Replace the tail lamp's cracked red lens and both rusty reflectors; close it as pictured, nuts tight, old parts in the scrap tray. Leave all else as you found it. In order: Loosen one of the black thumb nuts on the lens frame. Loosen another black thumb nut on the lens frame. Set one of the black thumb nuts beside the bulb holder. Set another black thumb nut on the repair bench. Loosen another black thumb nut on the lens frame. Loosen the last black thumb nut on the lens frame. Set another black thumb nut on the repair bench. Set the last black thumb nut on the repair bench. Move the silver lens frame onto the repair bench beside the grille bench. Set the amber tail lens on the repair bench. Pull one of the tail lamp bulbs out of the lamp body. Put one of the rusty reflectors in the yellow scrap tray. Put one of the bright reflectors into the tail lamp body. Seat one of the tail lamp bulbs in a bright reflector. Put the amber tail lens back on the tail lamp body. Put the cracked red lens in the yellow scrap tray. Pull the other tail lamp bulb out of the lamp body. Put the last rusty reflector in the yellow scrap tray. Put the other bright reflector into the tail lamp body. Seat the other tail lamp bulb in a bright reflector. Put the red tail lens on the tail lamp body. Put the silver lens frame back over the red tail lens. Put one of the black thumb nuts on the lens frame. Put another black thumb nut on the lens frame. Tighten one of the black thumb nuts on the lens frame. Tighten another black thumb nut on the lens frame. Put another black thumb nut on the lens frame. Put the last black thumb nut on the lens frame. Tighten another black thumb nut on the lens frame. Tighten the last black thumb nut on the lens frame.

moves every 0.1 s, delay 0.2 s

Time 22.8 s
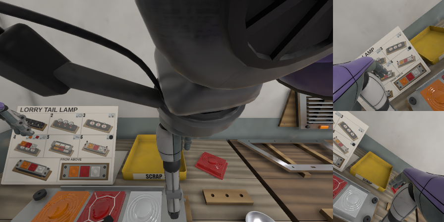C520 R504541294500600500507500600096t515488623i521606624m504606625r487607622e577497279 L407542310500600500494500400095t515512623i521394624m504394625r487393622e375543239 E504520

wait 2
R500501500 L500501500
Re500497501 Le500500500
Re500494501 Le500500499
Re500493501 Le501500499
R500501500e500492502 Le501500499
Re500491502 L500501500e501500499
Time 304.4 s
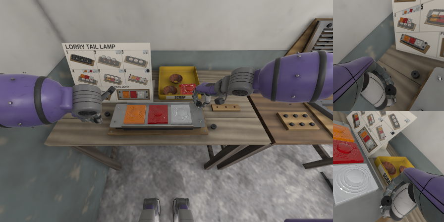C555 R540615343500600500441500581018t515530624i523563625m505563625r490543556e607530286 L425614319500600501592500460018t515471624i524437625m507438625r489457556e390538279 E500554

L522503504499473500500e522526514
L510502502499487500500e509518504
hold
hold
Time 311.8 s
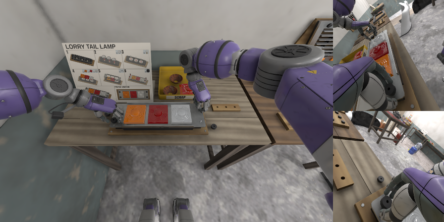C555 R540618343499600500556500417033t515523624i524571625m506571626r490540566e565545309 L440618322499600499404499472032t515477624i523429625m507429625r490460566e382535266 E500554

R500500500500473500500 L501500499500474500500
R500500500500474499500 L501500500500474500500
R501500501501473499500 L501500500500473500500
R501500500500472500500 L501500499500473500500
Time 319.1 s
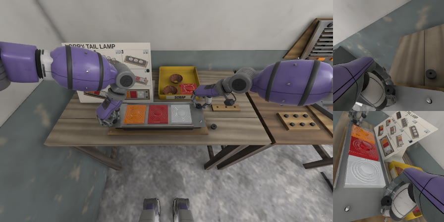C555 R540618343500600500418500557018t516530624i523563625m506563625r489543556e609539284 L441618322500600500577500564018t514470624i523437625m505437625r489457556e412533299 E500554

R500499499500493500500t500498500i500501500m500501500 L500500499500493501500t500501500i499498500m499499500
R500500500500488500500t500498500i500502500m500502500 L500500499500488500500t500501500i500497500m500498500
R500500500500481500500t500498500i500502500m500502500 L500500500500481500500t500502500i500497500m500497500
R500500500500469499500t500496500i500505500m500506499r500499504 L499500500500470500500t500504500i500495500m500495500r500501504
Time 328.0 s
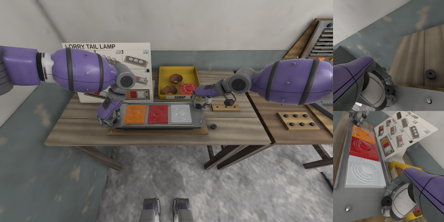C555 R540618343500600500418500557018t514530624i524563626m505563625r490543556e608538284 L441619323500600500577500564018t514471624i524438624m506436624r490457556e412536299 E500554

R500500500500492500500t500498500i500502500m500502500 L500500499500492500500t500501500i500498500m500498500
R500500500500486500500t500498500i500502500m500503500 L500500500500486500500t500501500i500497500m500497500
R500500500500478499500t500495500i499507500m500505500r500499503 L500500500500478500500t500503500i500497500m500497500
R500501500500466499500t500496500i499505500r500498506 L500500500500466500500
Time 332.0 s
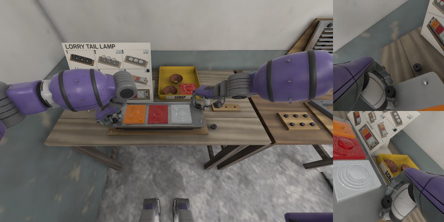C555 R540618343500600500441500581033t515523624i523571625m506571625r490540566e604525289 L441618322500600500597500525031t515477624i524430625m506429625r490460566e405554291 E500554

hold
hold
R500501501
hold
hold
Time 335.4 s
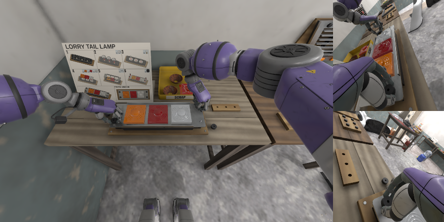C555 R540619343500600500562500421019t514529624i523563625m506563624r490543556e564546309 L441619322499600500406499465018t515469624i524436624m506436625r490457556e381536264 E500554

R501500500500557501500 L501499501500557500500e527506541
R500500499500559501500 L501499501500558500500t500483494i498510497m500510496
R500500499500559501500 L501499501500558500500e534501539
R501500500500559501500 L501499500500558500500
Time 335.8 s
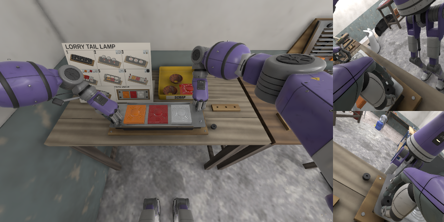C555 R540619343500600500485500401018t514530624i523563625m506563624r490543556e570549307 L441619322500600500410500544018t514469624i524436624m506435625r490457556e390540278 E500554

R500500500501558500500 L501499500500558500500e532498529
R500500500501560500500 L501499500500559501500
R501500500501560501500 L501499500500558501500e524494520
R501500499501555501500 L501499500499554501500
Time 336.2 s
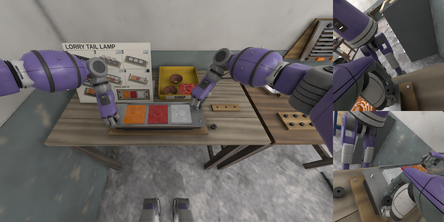C555 R540619343501600499414501448018t514530624i524563625m506563624r490543556e590551298 L441619322501600501475499597018t514470624i524437624m506436625r490457556e403540292 E500554

R500499499502546501500 L500499500499546501500
R500500500502536501500e517485485 L500499499500536500500t501481494i499507498e507492505
R500500500501532501500t504519494i498489496 L500499499500532500500
R500499500501523501500 L500499499500523501500
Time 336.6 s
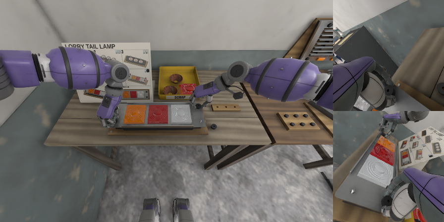C555 R540619343501600499402502520018t514530623i524564625m506564625r490543556e606547285 L441619322500600500545500589018t514471624i524438624m506436624r490457556e410538298 E500554

R500499500501510501500 L500499499500510501500
hold
hold
L500499499500500500500
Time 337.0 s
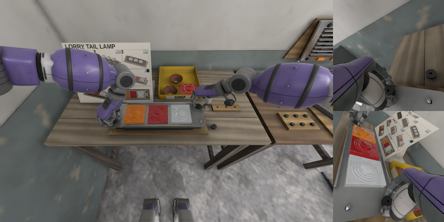C555 R540619343500600500418500557018t516530624i523564625m506563624r490543556e609543282 L441619322500600500577500564018t514471624i524438624m506436624r490457556e411535299 E500554

Rt502518494m500493497 Li498507498m500508497
Rt501509498i499495499m500497499 L500499499500499500500t500491498i499503499m500504499
R499499500500499500500t500499500i500501500m500501500 L500499499500498500500t500501500i501500500m499500500
R499499500500497500500 L500500499500496500500i500499500m500499500
R500500500500494500500t500499500i500502500m500502500 L500500499500494500500t500501500i500498500m500498500
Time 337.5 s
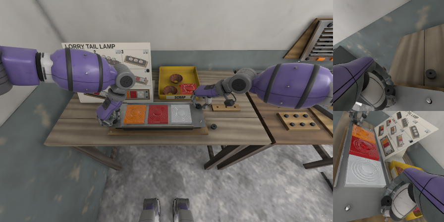C555 R540619343500600500418500557019t515529624i523564625m506563625r490543556e609543282 L441619322500600500577500564019t514471624i524437624m506436625r490457556e411535299 E500554

R500500500500490500500t500499500i500502500m500502500 L500500500500490500500t500501500i500497500m500498500
R500500500500485500500t500497500i500503500m500504500 L500500500499485500500t500503500i500497500m500497500
R500500500500474499500t500497500 L500500500499474500500m500497500
R500500500500462499500t500497500i500502500r500500501 L500500500500463500500e495504496
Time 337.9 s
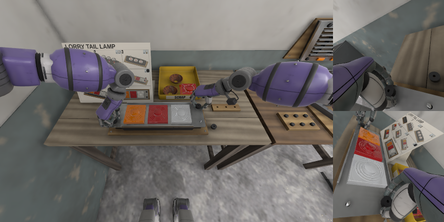C555 R540619343500600500411500546024t516527624i523566625m506566625r490543556e609543283 L441619322500600500568500573024t514474624i524435625m506434625r490457556e411536299 E500554

R499500500500454500500i500502500m500502500r500498505 L500500501500455500500i500498500m500498500r500501504
R499500500500448500500r500497506 L499500501500450500500t501501500i500497500r500502506
R500501500500443500500r500498507 L499500500500445500500r500502507e478505484
R500500500500442500500i500501500r500499505 L499500500500444500500m500499500r500501505
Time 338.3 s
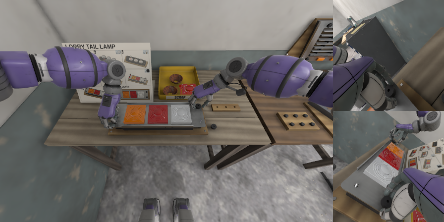C555 R540619343500600500401500489030t515524624i523569625m506569625r490542559e602548289 L441619322500600500517500599029t514476624i524432625m506431625r490458558e409539297 E500554

R500500500500442499500r500500504 L500500500500443500500i500499500r500500504e471501474
R500500500500442498500 L500499500501444499500i500499500
R500500500500441498500 L500499500501443499500i500499500
R501500500501441498500 L499500499500442499500i500500501e468496460
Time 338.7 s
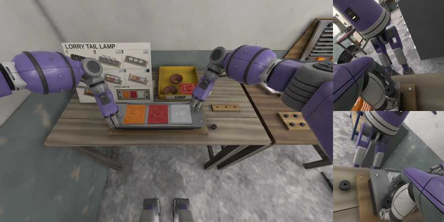C555 R540619343498600500444499417031t515524624i523570625m506570625r490540565e583550302 L441619322499600500437499577031t515477624i524430625m506430625r490459565e399540288 E500554

R501499501501442498500 L500500499500443499500
R501500501501446498500 L500499499501447500500
R501500501501450498500e489485504 L500499500501452500500e483492467
R501500501501457498500e494479504 L501500500501460500500
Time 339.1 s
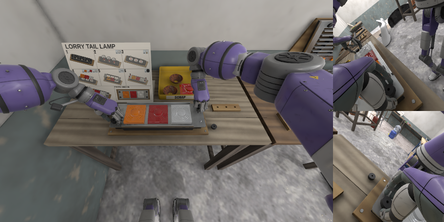C555 R540619343498600499517500401032t515524624i523570625m506570625r490540566e567548308 L441619322499600499401499513032t515477624i524429625m506430625r490459566e386539272 E500554

R501500501501465499500 L501499499501467500500
R501501500500470500500 L501500499501471499500
R501499501500472500500 L502499499501472499500e495502486
R500499501500472499500 L502500499500471500500
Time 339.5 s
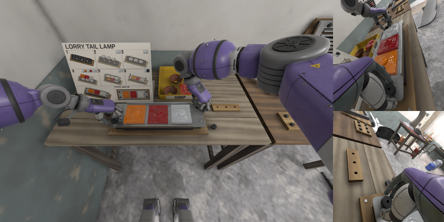C555 R540619343500600500577500437032t515524624i523570625m506570625r490540566e564542310 L440619322499600499415499447031t515477624i524430626m506430625r490459566e380536261 E500554

R500500500500470499500 L500500500500470500500
R500500500500471500500 L500499501500471500500
R500500500500471501500 L500499500500470500500
R500500500500464500500 L500500500501463500500
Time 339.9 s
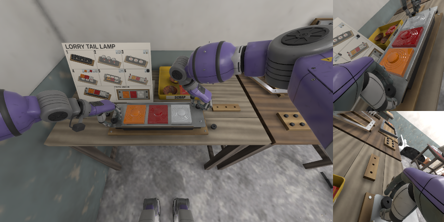C555 R540619343500600500596499470032t515524624i523570625m506570625r490540566e566538310 L441619322500600499441499420031t515477624i524430626m506430625r490459566e378538256 E500554

R500500500501456500500 L500500501501456500500
R500500500500449500500 L501500501500450500500
R501500500500445500500 L501500501500446500500
R501500500500443500500e539490483 L500500501500442501500e528519546
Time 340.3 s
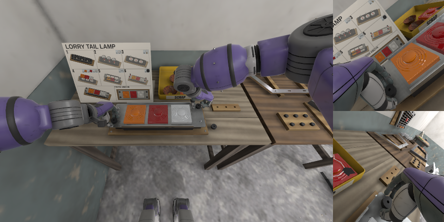C555 R540619343500600500594500534032t515524624i523570625m506570625r490540566e572533308 L441619322500600500500500400031t515477624i524430626m506430625r490459566e380542259 E500554

R500500499500442501500e548500475 L500500500500441501500
R500500500500442501500e552509468 L501500500499443501500
R500501500500443501500e551516463 L501501499498443501500
R501500500500442501500e541509466 L501501499498442501500e532516529
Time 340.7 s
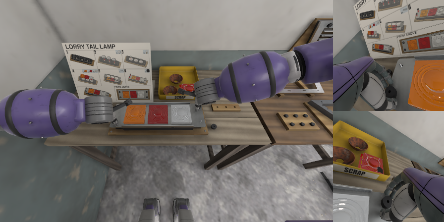C555 R540619343500600499534500594032t515524624i523570625m506570625r490540566e588529301 L441619323502600501576500435031t515477624i524430626m506430625r490459566e390550276 E500554

R502500500500442501500 L501501499498443501500e528501528
R501499501501453501500 L501500500499453501500e521492522
R501498503501477501500 L500499501499476501500
R501499503500494501500 L500499500499493500500
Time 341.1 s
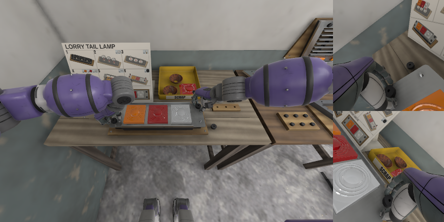C555 R540619342501600500451501587032t515524624i523570625m506570625r490540566e604530289 L441619322500600501599499513031t515477624i524430626m506430625r490459566e402555288 E500554

L500500499
hold
Rt500504500i500496500m501496500 Lt500496500i500506499m500504500
R500500500500502500500 L500500500499502500500i500506499e500495502
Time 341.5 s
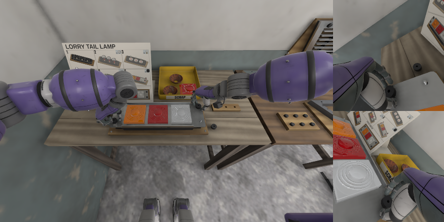C555 R540619343500600500441500581032t515524624i523570625m506570625r490540566e604526290 L441619322500600501597500526031t515477624i524430626m506430625r490459566e405554291 E500554

R500500500500504500500i500496500e504509497 L500500500500504500500t500496500i500505500m500504500e500492503
R500500500500505500500t499503500i500496500m500496500e505512496 L500500500500505500500t500496500i500503500m500504500e499492502
R500500500500508500500t499500500i500496500e506515494 L500500500500508500500t500501500i500503500m500504500e498493500
R500500500500514500500t500499500i500498500m500501500e507520493 L499500500500514500500t500499500i499500500m500499500
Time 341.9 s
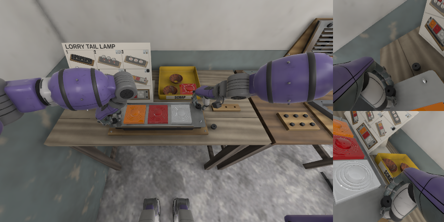C555 R540619343500600500444500583024t516527624i523566625m507566625r490540566e604527289 L441619322500600500598500522023t515474624i524436625m506434625r490459566e405552292 E500554

R500501500500526500500t501507498i500498499m500498499r500500499 L499500500500526500500t501491498i499503499m500502499r500500499
R500501499500541500500t502516496i499494498m499494498r500500497 L500501500500542500500t501482495i499507498m500506497r500500497
R500500500500551500500t502522493i498491497m499490496e481518517 L500500500500554500500t501477493i499510497m500509497e476484482
R500500501500556500500t502519494i498490497r500500497e470511526 L499500499500560500500m500508497r500500497
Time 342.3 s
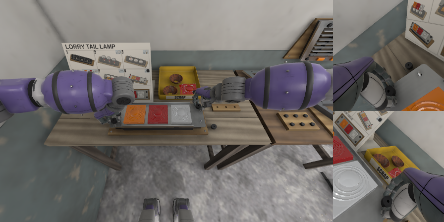C555 R540619343500600499471501596021t515528624i524564625m507565625r490540565e606535287 L441619323500600500600500492021t516472624i523437625m506436625r490459565e403549291 E500554

R500499501500555499500t502520494i498489497m500491497r500500497 L498500499500559500500i498510497m500509497r500500497
R500499501500556499500 L498500499500559500500
R500500501500555499500r500500497 L498500500500558499500t499478493r500500497
R500500501500555499500t502521493i499490497r500501497 L498500500500559499500m499508497
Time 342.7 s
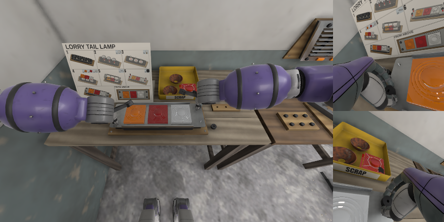C555 R540619343499600500551501586019t515530624i523564625m506563624r490540561e595542296 L441619323500600499557500418018t518471624i524438625m507437624r490459561e392543280 E500554

R500500500499551499500e464504518 L498499500501555499500r500499497
R500500500499544499500e468492516 L498500500501547499500e488488474
R500500500500536499500r500501498e474487513 L498500500501539499500t497480493m500509496r500499498
R501500500500533499500e478487509 L498500500500534499500
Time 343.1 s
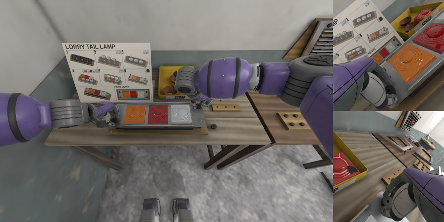C554 R540619343499600500595501532018t515529624i524563625m506563625r490541558e580547304 L441619322500600499486499401018t518470624i523438625m506437625r490459559e380538261 E500554

R501499500499528500500e482490507 L498500501500529499500i499511496r500499499
R501500500499522500500r500501499e487492505 L498500501501524500500
R501500500500520500500e489493504 L498500501501522500500
R500499500500521500500 L498500502500522500500e503497508
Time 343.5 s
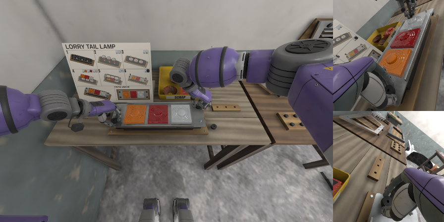C555 R540619343500600500598500479018t514529624i524563625m506563625r490542556e570542308 L441619322500600499434500425018t517470624i524438625m506436625r490458556e379532259 E500554

R501499500500521500500 L498499502500522500500
R501500500500525500500 L498500502500527500500e501516503
R501500500500532500500e491501501 L499500502500534500500e504521508
R500500499500536500500 L499499502500538499500
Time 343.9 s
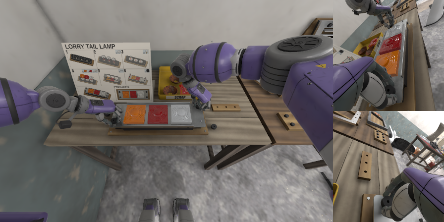C555 R540619343500600500586500449018t513529624i524562625m506563625r490543556e566542309 L441619322500600500413500450017t518470624i525437625m506436625r490457556e380530262 E500554

R500500500500541500500t506522493i498492497 L499499502500544499500
R500500499500549501500 L500500501500553500500t496481493
R500500499500554501500 L500500501500558500500
R500500500500555501500e520505495 L500499501500559500500e532505542
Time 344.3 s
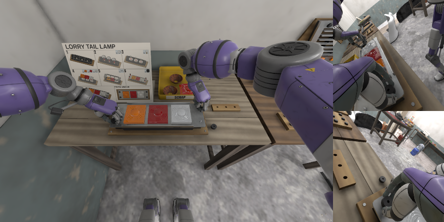C555 R540619343500600500544500410018t512530624i524562625m506564625r490543556e563544310 L441619322500600500400500510017t518469624i525437625m506436625r490457556e384538269 E500554

R500500500499539500500t509521493m499490496 L501499501500542500500
R501499500500518500500 L501499501500520500500t493482493
Rt513521493i498491497m499490495
hold
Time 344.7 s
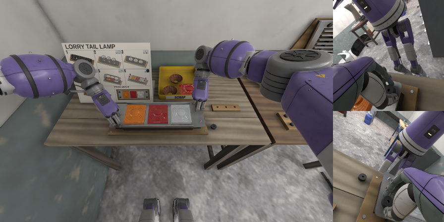C555 R540619343501600499480499402018t509530623i524562624m506564625r490543556e569547307 L441619322500600500430500572017t520470624i525437625m506438624r490457556e394540284 E500554

R500500500500501501500
R500500499500516500500 L499499500500516500500t492481493i497512496m500508497
R499500499500535500500t513521493 L499500500500536500500e520499520
R500500500500533501500 L500500500500533500500
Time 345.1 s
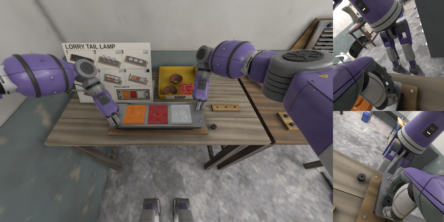C555 R540619343500600500476500403018t511530623i524562624m506564625r490543556e570547307 L441619322500600500433500574017t519470624i524437625m506437624r490457556e395540285 E500554

R499499500500516501500 L499499499500516501500
hold
Lt491481493i499514495m501506497
R499499500500501500500 L499500499499501500500
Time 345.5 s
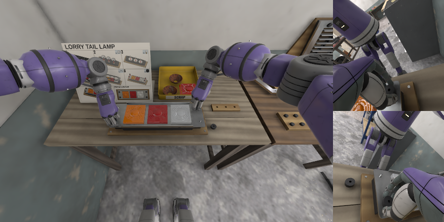C555 R540619343500600500444500417018t511530624i524562624m506565625r490543556e579547304 L441619322500600501463499593017t519470624i523436625m505438624r490457556e401540291 E500554

R499500500500516500500t513521492m500488495 L499500499500515500500
R499500500500535500500 L498500499500535500500e516497513
R499499500500533501500 L499500500500533500500t490481493i498514496
R498499501501516501500 L499500500500516501500
